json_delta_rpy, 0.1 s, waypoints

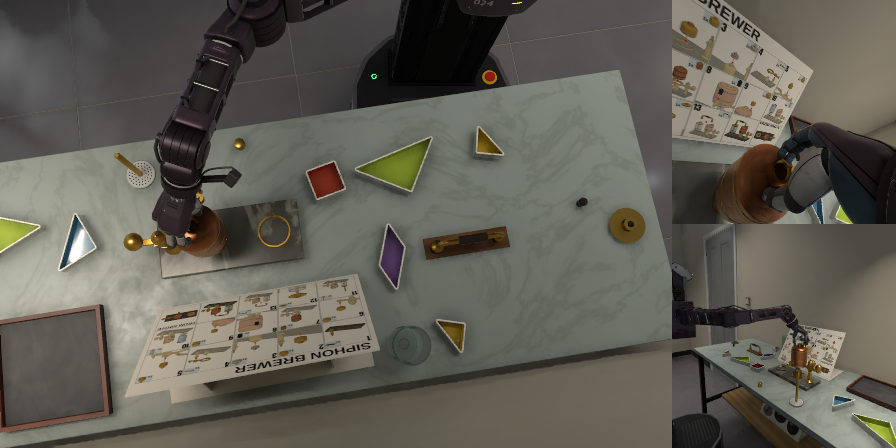R 548 -564 211, -1 0 -100, 91 -41 -1, 39, tips 13 14 104, 20 65 105, 5 65 105, -9 34 55, -18 33 49. Base. Camera 732 -305 1266, -18 0 -98, -1 100 0

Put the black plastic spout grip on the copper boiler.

{"arm": {"position": {"x": -0.1, "y": 0.0, "z": 12.7}, "rotation": {"roll": 0.1, "pitch": -0.3, "yaw": -0.4}, "grip": 0.47, "thumb": {"thumb_x": 0.0, "thumb_y": 2.1, "thumb_z": 0.0}, "index": {"index_x": 0.0, "index_y": -2.5, "index_z": 0.0}, "middle": {"middle_x": 0.0, "middle_y": -2.0, "middle_z": 0.0}, "ring": {"ring_x": -0.1, "ring_y": -0.1, "ring_z": -0.2}, "little": {"little_x": 0.2, "little_y": 0.0, "little_z": 0.2}}}
